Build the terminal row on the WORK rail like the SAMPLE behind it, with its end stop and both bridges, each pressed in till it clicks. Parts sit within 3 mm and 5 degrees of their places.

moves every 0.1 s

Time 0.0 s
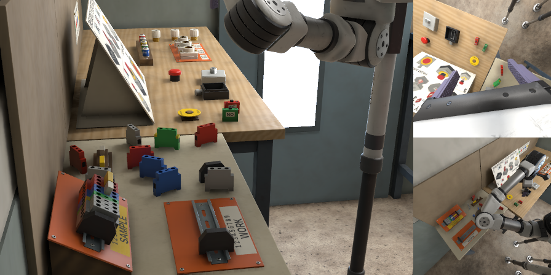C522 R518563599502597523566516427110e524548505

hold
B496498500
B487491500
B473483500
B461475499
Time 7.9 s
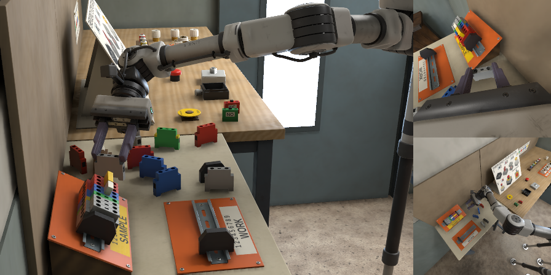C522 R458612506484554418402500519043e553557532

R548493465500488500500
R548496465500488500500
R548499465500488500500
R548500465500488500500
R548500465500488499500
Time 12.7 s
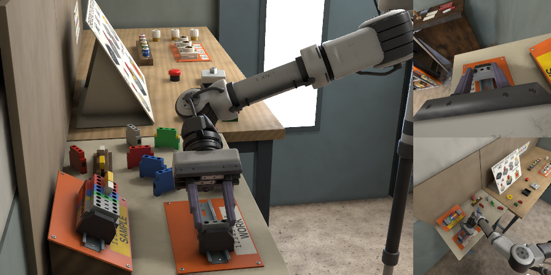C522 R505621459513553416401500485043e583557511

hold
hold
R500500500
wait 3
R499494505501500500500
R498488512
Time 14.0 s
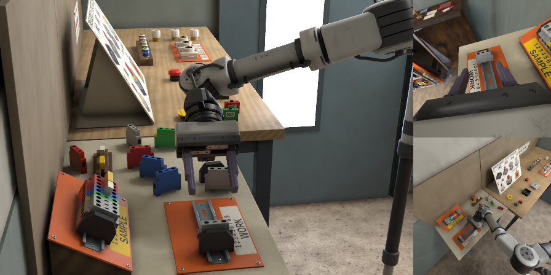C522 R505614479509554417401500489061e583551512

R502499560502503500500
R502500559502504500500
R503502559502504500500
R502502552e485496508
R502504542501502500500e483488512
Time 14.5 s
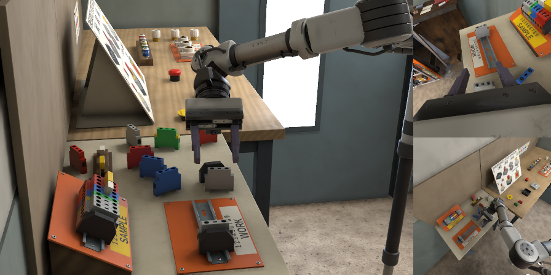C522 R507614509504557418400500495061e579549515

R501505530e485489511
R502507520
R501506509
R500505502
hold
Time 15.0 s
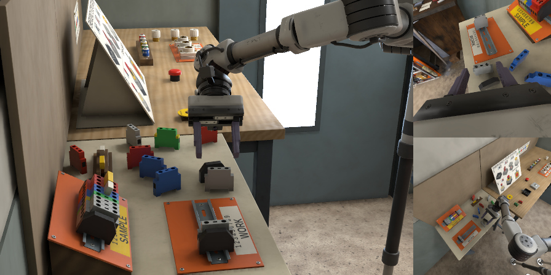C522 R508617518503557418400500496061e574547518

hold
hold
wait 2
R501504494
R502508489500501500500
R502511488
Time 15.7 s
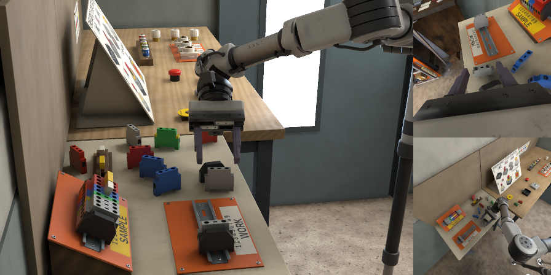C522 R508619515503557418400500497061e575548517

R501510490
R501508493
R501505496
hold
hold
R500500500500501500471
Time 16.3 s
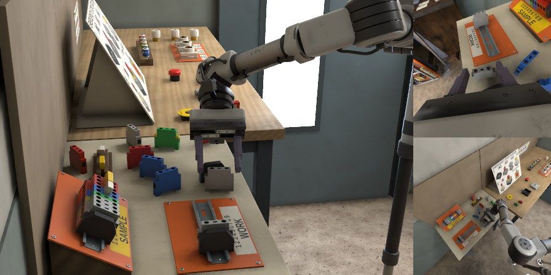C522 R508622512502557418400500497061e576549516

hold
hold
hold
hold
hold
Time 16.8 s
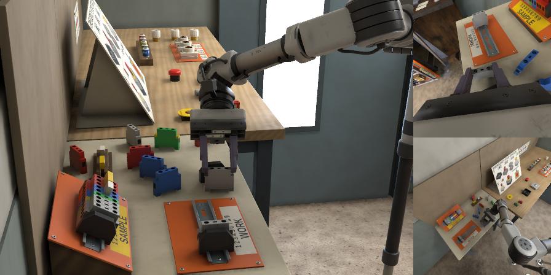C522 R508622512502557418400500498044e577549516

hold
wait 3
R500493499
R500486495
R499484482500498500500
R497486467500497500500
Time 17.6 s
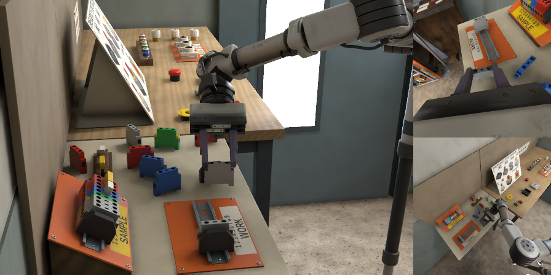C522 R508618509502557418400500497043e578546516

R495490452500496500500
R495494444500496500500
R495498440500495500500
R495501440500495500500
R496502447500496500500
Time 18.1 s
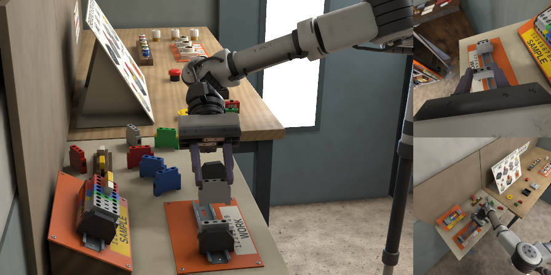C522 R505615481510558419401501488043e583548514

R497502457499497501500
R498503469
R499504479
R499503488500500500500
R500502494
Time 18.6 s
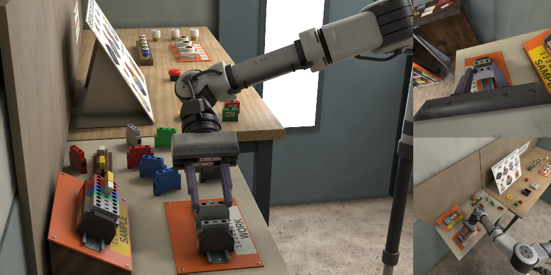C522 R504616466512557419401500485043e583551513

hold
R500501500
hold
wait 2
R501502496
R501503492
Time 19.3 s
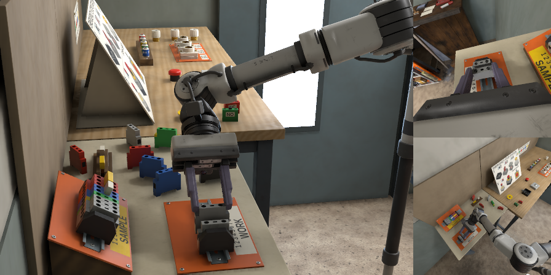C522 R504617465512557419401500485043e582552513

R501505490499501499500
R501505493
R501506496
R501506498
R500510499
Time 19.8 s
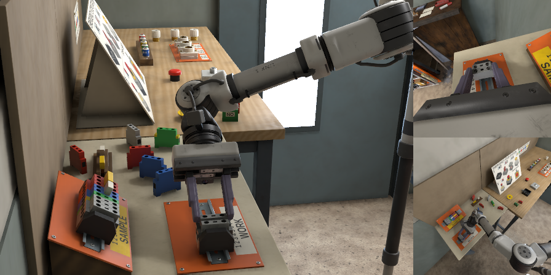C522 R505620462512557418401500486043e583554512

R500512500
R500516500
R500520499
hold
R499518499
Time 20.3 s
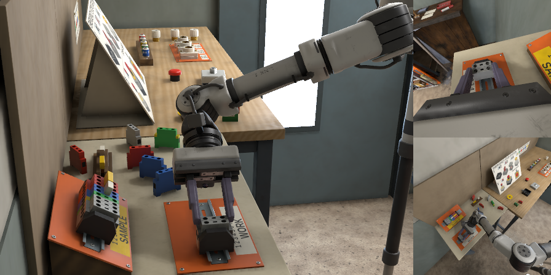C522 R505621462512554417401500486044e581555512

R499511500
R499504500
R499500500
R499498500
hold
